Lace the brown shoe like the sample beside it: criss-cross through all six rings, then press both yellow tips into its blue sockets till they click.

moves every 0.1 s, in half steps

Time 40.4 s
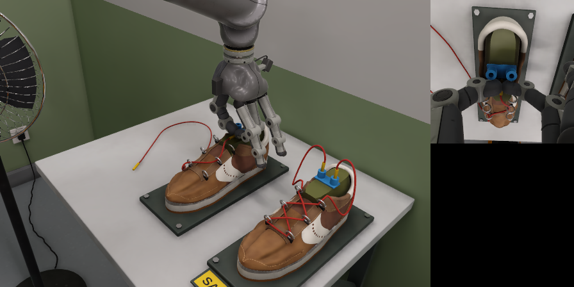C533 R512604431504600504566500425000t500488658i530602673m500509661r470602673e429506379

Rt500496500m500504500
Rt500494500i500503498m500506500r500503498
Ri500512492m500507500r500512493
Ri500516489m500505500r500515490
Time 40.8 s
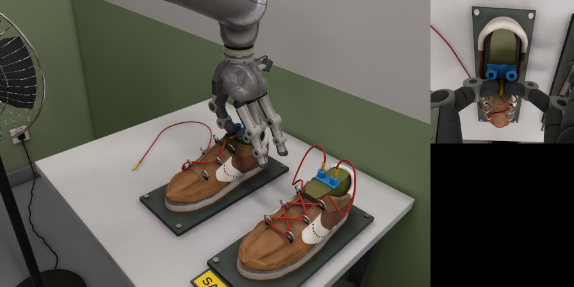C533 R512604431504600504566500425010t500482658i530608669m500515661r470609669e429506379

Ri500515489r500515490
Ri500511492r500511491
Ri500508494r500508494
R492496493i500505496
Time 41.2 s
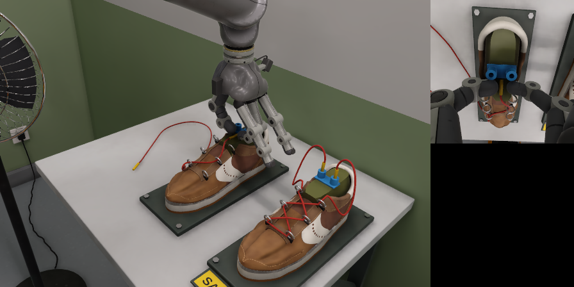C533 R512604431504600504566500425012t500481658i530623658m500517661r470623659e429506379

R482494486r500503498
R476492481i500501499
R479492481
R488494487
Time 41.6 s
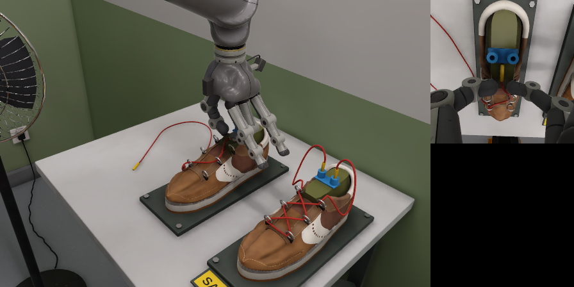C533 R508602427504600504566500425012t500481658i530625657m500517661r470623658e425502377

Rr500502498
hold
hold
R500510500
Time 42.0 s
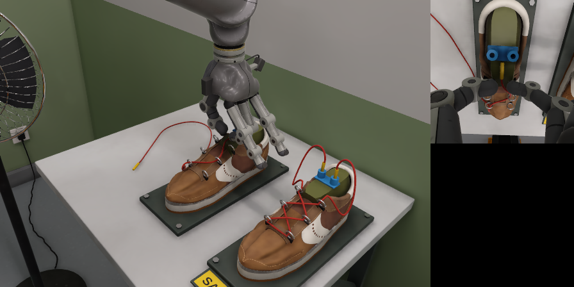C533 R508602427504600504566500425012t500481658i530625657m500517661r470623659e425501376

R500518500498498501500t500504500m500495500r500502498
R500514500t500505500m500494500
hold
R500502500t500504500m500495500
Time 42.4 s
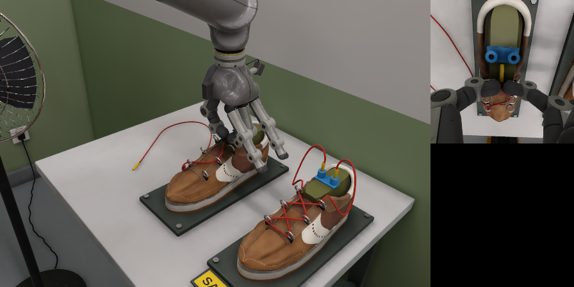C533 R508604427503600503567500426003t500485658i530625657m500512660r470622659e426502377

Rt500504500m500495500
R500502500
Rt500504500m500497500
Rt500501499m500496498r500502498
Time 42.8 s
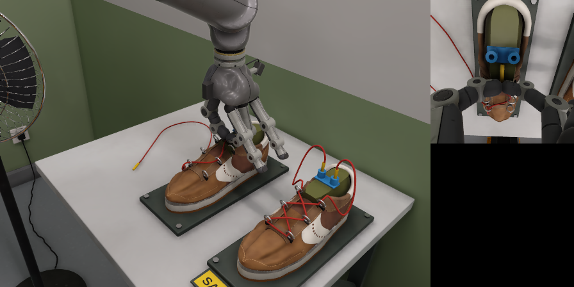C533 R508604427503600503567500426000t500488658i530625657m500508661r470622659e426502377

Rt500506496i500494505m500489494r500499501
Rt500510493i500493506m500482489r500495504
Rt500511493i500493506m500481488r500492506
Ri500492506r500491507
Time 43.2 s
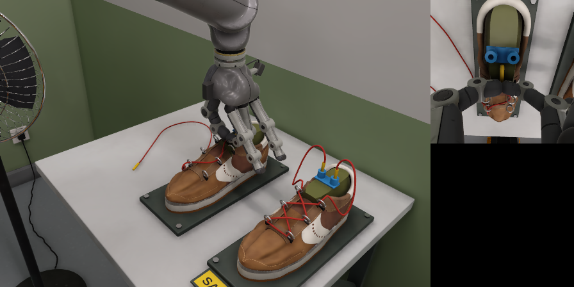C533 R508605427503600503567500426000t500489657i530618663m500507660r470616664e426502377

Rt500508495i500492506m500485491r500492506
Rt500506496i500492506m500489493r500492505
Rt500504498i500492505m500492496r500498501
Rt500502498i500497502m500495497r500502498
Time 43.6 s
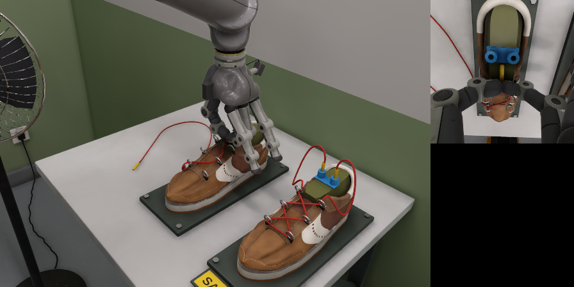C533 R508605427503600503567500426000t500488658i530608669m500507660r470609669e426502377

R498498501i500501499r500503498
R496490498t500503498i500505497m500494497r500503498
R494482495499498498500t500504498
R485484494496492498500i500499500m500493496r500498501
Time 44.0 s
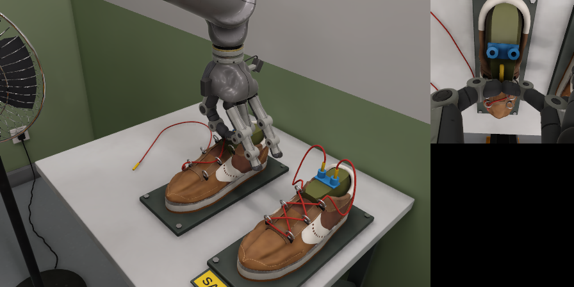C533 R507602426504600502568499427000t500488658i530612667m500507660r470612667e424501376

R475492493493488498500t500505498i500496502m500492496r500495503
R467500489486484495500t500505497i500494504m500491495r500493504
R460504487484480495500i500492505r500492505
R459506488484478495500t500506497i500492505r500492505
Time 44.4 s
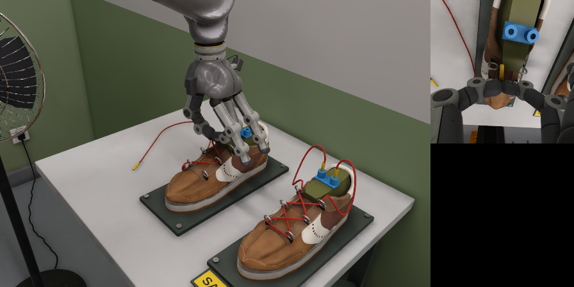C533 R499602424508600494577490437000t500488658i530605671m500507660r470604672e419498376

R466504491485480494500i500493504r500492504
R481502494i500495503
R494502499497498500500i500496502r500496502
Rr500496502
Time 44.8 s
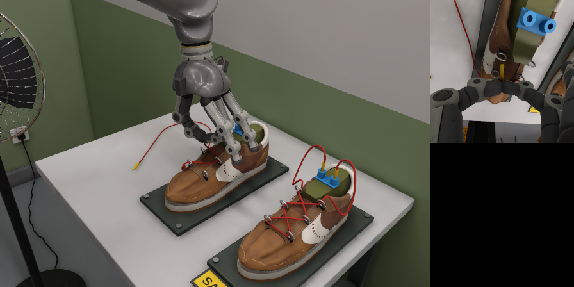C533 R496603422511599489581485443000t500488658i530599675m500507661r470598675e415497376

hold
Ri500498500
R500512500
R502522499i500498501
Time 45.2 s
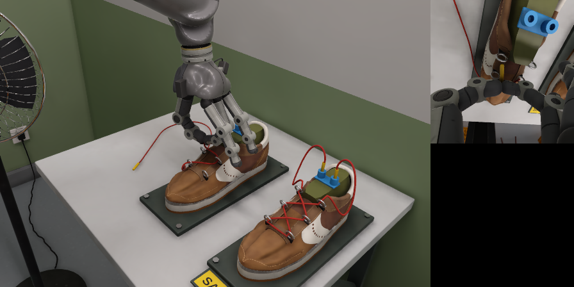C533 R495605422510599489581485443000t500488658i530596676m500507661r470595676e415497376

R502518503
R506506508i500499501
R507500510
R507500510500502497500
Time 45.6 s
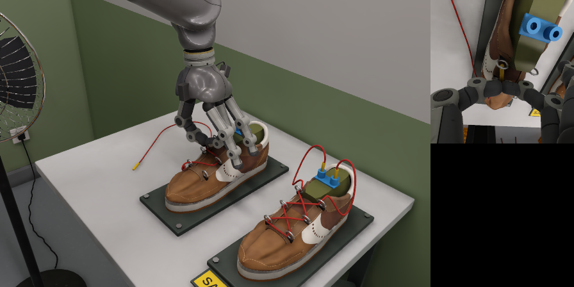C533 R497606424511599489581485443000t500488658i530595676m500507661r470595676e416499378

R506502511506506491500
R503502510509510486500
R502502509510512480500m500490494
R502504509512514479500
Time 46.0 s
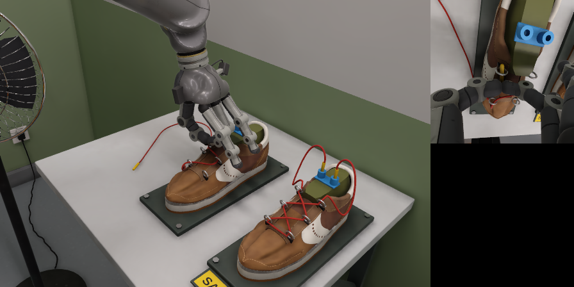C533 R498607426522597494574480436000t500488658i530595676m500507661r470595676e412498378

R503504510510512480500
R503502508508510484500
R502502506504506489500
hold
